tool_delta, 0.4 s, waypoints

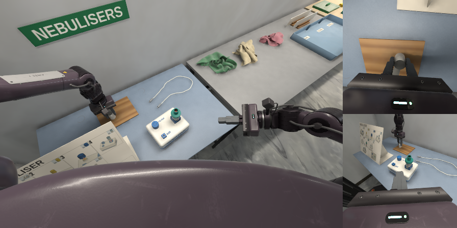R 199 471 230, -87 45 19, 21 0 98, 0. L -344 658 359, 2 100 -3, -85 0 -53, 30. Base. Camera 1526, 0 88 48, 100 0 0

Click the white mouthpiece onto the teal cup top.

R500500499 L556430457500501556470 B500500500
